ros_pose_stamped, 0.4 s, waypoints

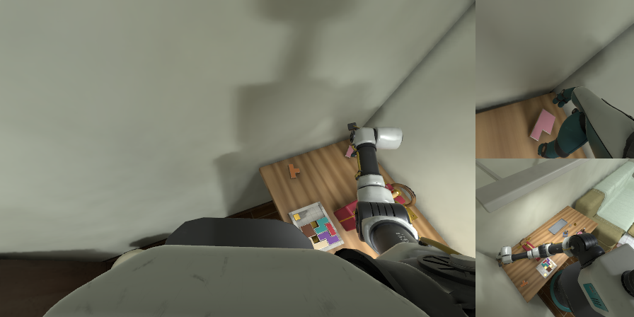R 528 -516 860, 0 0 -100, 86 -52 0, 81, tips 15 -1 124, 23 94 125, 6 95 125, -10 41 66, -21 39 59. Base. Camera 58 -4 1544, 50 2 -87, 3 -100 0
pose: {position: {x: 0.5279, y: -0.5163, z: 0.8597}, orientation: {x: -0.870, y: -0.492, z: 0.000, w: 0.001}}
gripper: {position: 0.0806}
thumb: {thumb_x: 0.0152, thumb_y: -0.0010, thumb_z: 0.1240}
index: {index_x: 0.0234, index_y: 0.0943, index_z: 0.1252}
middle: {middle_x: 0.0065, middle_y: 0.0949, middle_z: 0.1253}
ring: {ring_x: -0.0101, ring_y: 0.0406, ring_z: 0.0660}
little: {little_x: -0.0211, little_y: 0.0393, little_z: 0.0593}
base: {forward: 0.0000, left: 0.0000, turn_left: 0.000}

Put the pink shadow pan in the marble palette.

pose: {position: {x: 0.5287, y: -0.5160, z: 0.8203}, orientation: {x: -0.870, y: -0.492, z: 0.000, w: 0.001}}
gripper: {position: 0.0805}
thumb: {thumb_x: 0.0153, thumb_y: -0.0009, thumb_z: 0.1240}
index: {index_x: 0.0234, index_y: 0.0945, index_z: 0.1252}
middle: {middle_x: 0.0068, middle_y: 0.0948, middle_z: 0.1252}
ring: {ring_x: -0.0102, ring_y: 0.0406, ring_z: 0.0661}
little: {little_x: -0.0214, little_y: 0.0395, little_z: 0.0591}
